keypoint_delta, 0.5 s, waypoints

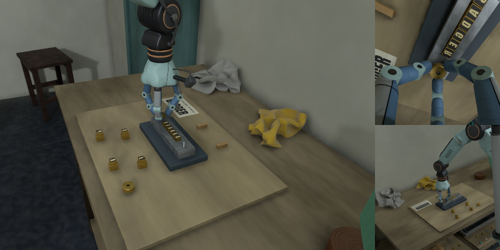R -52 383 660, 1 100 1, -91 1 -42, 21, tips 0 -18 145, 17 9 146, -17 10 146. Base. Camera 449, 3 53 84, 100 -5 0

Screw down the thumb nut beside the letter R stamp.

R500500500487500486513500514t500507497i487494494m511494494 B500500500
